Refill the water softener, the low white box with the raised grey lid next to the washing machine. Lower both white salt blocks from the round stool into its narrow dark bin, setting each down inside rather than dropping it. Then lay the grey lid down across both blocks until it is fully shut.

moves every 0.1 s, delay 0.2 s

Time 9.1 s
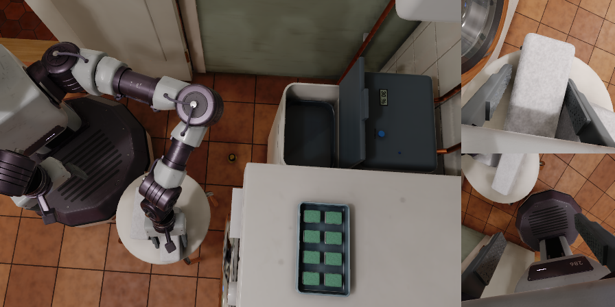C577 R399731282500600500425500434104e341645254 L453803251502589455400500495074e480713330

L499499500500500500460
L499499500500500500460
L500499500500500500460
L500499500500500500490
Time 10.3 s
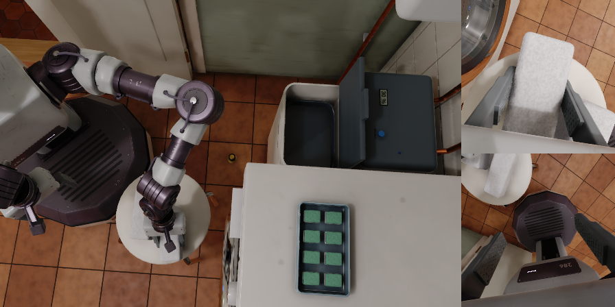C577 R392731276500600500425500434104e334646248 L453797251503589455400500493060e480709331

L513466523502488500500
L520475534501487500500e504484530
L526483544500485500500e506490539
L528489550500485500500e507496546
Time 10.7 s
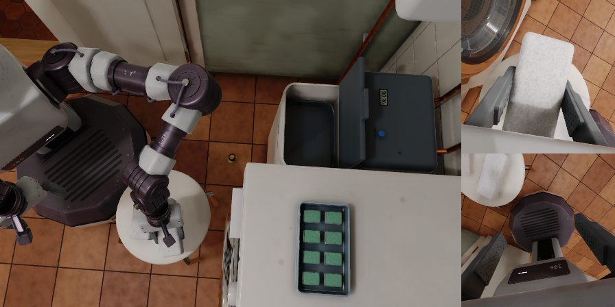C577 R388731272500600500425500434104e329647246 L456781256509590458402500480060e479698336

L528490551500485500500e505499547
L529490551500484499500e503501548
L529490550500484499500e501504548
L532491550500484499500e499507550
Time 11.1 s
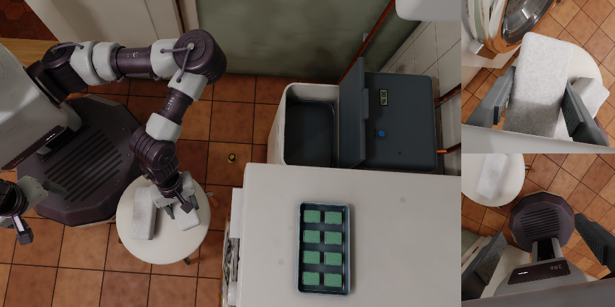C577 R388731273500600500425500434104e329646246 L468777276518590460409500459060e482696355

L533491548499484499500e496510549
L535491546498484498500e494514548
L538490546498483497500e491511546
L540490544498483497500e489510542
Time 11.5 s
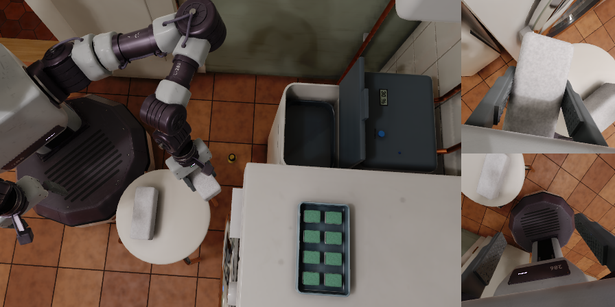C577 R388731273500600500425500434104e329646246 L481775297528589464421500439060e481699377

L541489542498483497500e490516537
L543489536497484496500e491516528
L547489531497483495500e493512520
R498500500 L551488523498483494500e497505509
